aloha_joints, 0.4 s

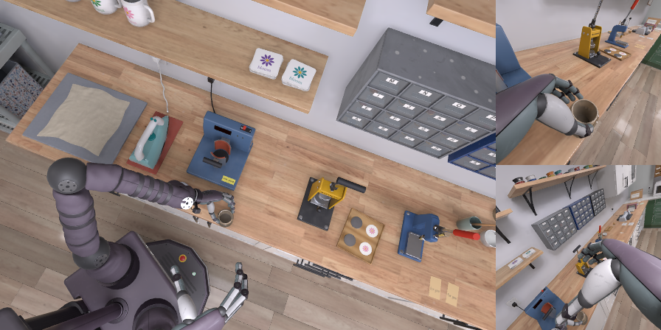R joints -60 -24 9 98 -55 82 112, 351 -116 656, 53 63 -57, 77 -63 1, 114, tips 15 -24 137, 21 109 141, 4 109 141, -13 110 136, -28 111 118. L joints 15 19 32 130 21 -4 -3, 505 24 87, -6 -64 -77, -100 3 5, 61, tips 17 -15 143, 24 -88 144, 4 -96 140, -12 -96 136, -27 -99 121. Torso joints 550. Camera 380 -126 1302, 28 20 -94, 76 -64 9
[0.265, 0.325, 0.562, 2.267, 0.374, -0.062, -0.051, 0.54, 0.017, -0.015, 0.143, 0.024, -0.088, 0.144, 0.004, -0.096, 0.140, -0.012, -0.096, 0.136, -0.027, -0.099, 0.121, -1.051, -0.417, 0.150, 1.710, -0.954, 1.425, 1.950, 1.00, 0.015, -0.024, 0.137, 0.021, 0.109, 0.141, 0.004, 0.109, 0.141, -0.013, 0.110, 0.136, -0.028, 0.111, 0.118, 0.550]

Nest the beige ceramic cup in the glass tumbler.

[0.163, 0.365, 0.479, 2.269, 0.383, -0.154, -0.093, 0.45, 0.017, -0.015, 0.143, 0.024, -0.086, 0.144, 0.004, -0.096, 0.140, -0.012, -0.096, 0.136, -0.027, -0.099, 0.121, -1.051, -0.416, 0.150, 1.709, -0.954, 1.425, 1.949, 1.00, 0.015, -0.024, 0.137, 0.021, 0.109, 0.141, 0.004, 0.109, 0.141, -0.013, 0.110, 0.136, -0.028, 0.111, 0.118, 0.550]
